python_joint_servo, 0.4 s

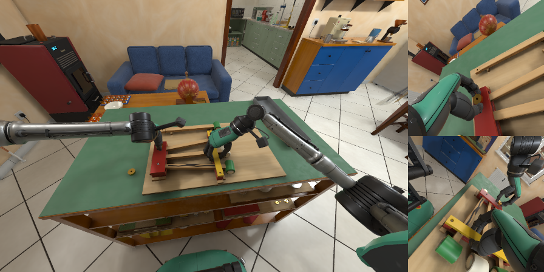R joints 43 42 -37 103 85 -80 -52, 454 -114 53, 0 5 -100, -1 100 5, 18, tips 15 31 124, 24 64 125, 6 64 125, -10 43 56, -22 42 51. L joints 103 40 -111 112 46 -72 97, 529 108 68, 4 -1 -100, -98 -21 -3, 19, tips 15 -31 124, 23 -65 125, 7 -65 125, -10 -43 56, -22 -42 51. Torso joints 232. Base. Head -8 37. Camera 146 -12 485, 70 -11 -71, -14 -99 2
right.servo_j([0.743, 0.735, -0.642, 1.801, 1.492, -1.396, -0.900])
right.gripper.move(0.018)
right.move_thumb(0.015, 0.031, 0.124)
right.move_index(0.024, 0.064, 0.125)
right.move_middle(0.006, 0.064, 0.125)
right.move_ring(-0.010, 0.043, 0.056)
right.move_little(-0.022, 0.042, 0.051)
left.servo_j([1.800, 0.702, -1.934, 1.957, 0.803, -1.256, 1.700])
left.gripper.move(0.019)
left.move_thumb(0.015, -0.031, 0.124)
left.move_index(0.023, -0.065, 0.125)
left.move_middle(0.007, -0.065, 0.125)
left.move_ring(-0.010, -0.043, 0.056)
left.move_little(-0.022, -0.042, 0.051)
torso.move(0.232)
base.move(0.000, 0.000, 0.000)
head.move(-0.142, 0.645)

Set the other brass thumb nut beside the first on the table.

right.servo_j([0.742, 0.734, -0.643, 1.799, 1.491, -1.395, -0.902])
right.gripper.move(0.003)
right.move_thumb(0.016, 0.042, 0.121)
right.move_index(0.023, 0.058, 0.124)
right.move_middle(0.006, 0.059, 0.124)
right.move_little(-0.021, 0.042, 0.051)
left.servo_j([1.686, 0.375, -1.796, 1.583, 1.061, -1.828, 2.351])
left.gripper.move(0.004)
left.move_thumb(0.018, -0.044, 0.120)
left.move_index(0.023, -0.059, 0.123)
left.move_middle(0.006, -0.060, 0.123)
left.move_ring(-0.011, -0.043, 0.056)
left.move_little(-0.021, -0.041, 0.051)
